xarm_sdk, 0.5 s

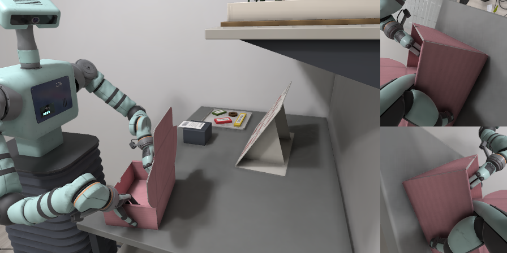R 504 -229 23, 51 3 -86, -11 99 -3, 4, tips 14 28 104, 19 44 105, 4 45 105. L 478 6 24, 49 10 -87, -19 98 1, 4, tips 9 -31 103, 18 -47 104, 3 -49 104. Base. Camera 842 -782 578, -26 88 -39, 96 27 -3
right.set_servo_cartesian([503.7, -228.7, 23.2, -178.3, 30.5, -173.0])
right.set_gripper_position(41)
right.move_thumb(14.1, 27.9, 104.0)
right.move_index(18.8, 44.2, 104.8)
right.move_middle(4.1, 44.5, 104.7)
left.set_servo_cartesian([478.4, 6.1, 23.8, 179.5, 29.9, -169.4])
left.set_gripper_position(43)
left.move_thumb(9.3, -31.1, 102.5)
left.move_index(17.8, -47.1, 103.7)
left.move_middle(3.4, -48.5, 104.0)
base.move(0.0, 0.0, 0.0)

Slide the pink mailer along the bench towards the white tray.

right.set_servo_cartesian([504.0, -228.1, 20.6, -178.8, 30.6, -173.0])
right.set_gripper_position(0)
right.move_thumb(18.7, 52.5, 92.9)
right.move_index(17.0, 32.6, 100.0)
right.move_middle(4.1, 37.5, 101.2)
left.set_servo_cartesian([478.8, 7.0, 17.1, 180.4, 31.2, -170.1])
left.set_gripper_position(100)
left.move_thumb(9.2, -28.3, 102.6)
left.move_index(17.8, -50.5, 103.7)
left.move_middle(3.4, -51.7, 104.1)
base.move(-0.1, 0.1, 0.0)
